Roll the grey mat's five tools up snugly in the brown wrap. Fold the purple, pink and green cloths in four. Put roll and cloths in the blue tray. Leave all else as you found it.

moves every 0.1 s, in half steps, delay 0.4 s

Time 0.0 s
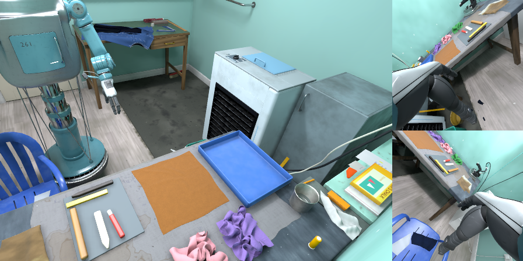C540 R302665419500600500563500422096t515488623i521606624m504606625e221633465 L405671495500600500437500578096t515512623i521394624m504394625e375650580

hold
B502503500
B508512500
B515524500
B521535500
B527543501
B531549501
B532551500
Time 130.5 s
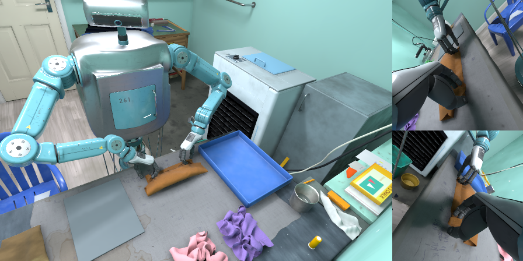C540 R464699408509598485597495525031t515524624i521569625m504569625e377633372 L508699436509598485562506578030t515476624i521431625m504431625e547641527

R497468498505502503500 L503468502505498503500t500512500i500488500m500488500
R497460498507504504500 L505460503507498504500t500516500i500484500m500484500
R495460497507506504500 L503460504507494504500t500517500i500483500m500483500
R491462492507508504500 L501464498507490504500t500518500i500483500m500482500
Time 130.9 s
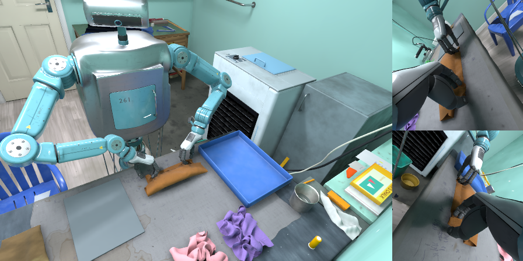C540 R464698409509599485597495525030t515524624i521569625m504569625e377633372 L508698436509599485562506578032t515477624i521430625m504430625e547641527

R484462484508512502500e478470490 L498466495509484505500t500518499i500483499m500483500
R472466473509518500500e459468495 L497470485508476507500m500488500
R464470462510522499500 L497472477506468506500
R460474452508522498500 L492478473506466506500
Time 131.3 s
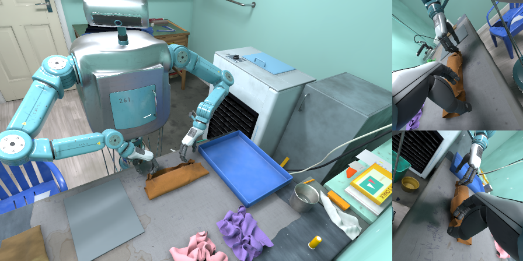C540 R463690408506599490598496521030t515524624i521569625m504569625e376629370 L509690437507599490559504581070t515495625i521410626m504411626e549637526

R459478450506522497500 L490482469504464505500
R459484447505522496500 L491486467503464504500
R459486447505524496500 L491488467503464504500
R462488449504524497500 L488490468501464503500
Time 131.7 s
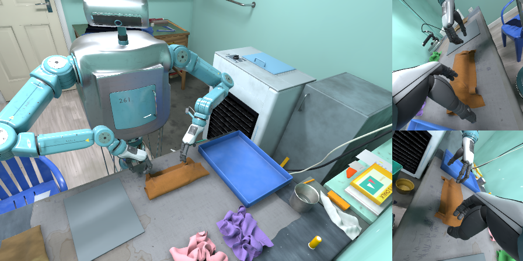C540 R458684403505600495599495510030t515524624i521569625m504569625e368622370 L509685435504600496545502589096t515510624i521396625m504396626e549640523

R465490448503522499500 L486494467501462503500
R468490447501522498500 L486498467502464501500
R470490447499524497500 L485500469500464500500
R475492447500526500500 L483500470500464500500
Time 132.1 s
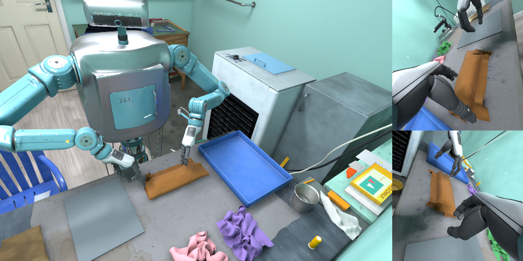C540 R449680392507600498599492493030t515524624i521569625m504569625e354617373 L506681428501600500520500598096t515510624i521396625m504396626e544648515

R480492445500524500500 L483500470500464500500
R485492441500524500500 L481500469500464500500
R488494440500524500500 L480502470499462497500
R489494441499524502500 L480504470501464498500
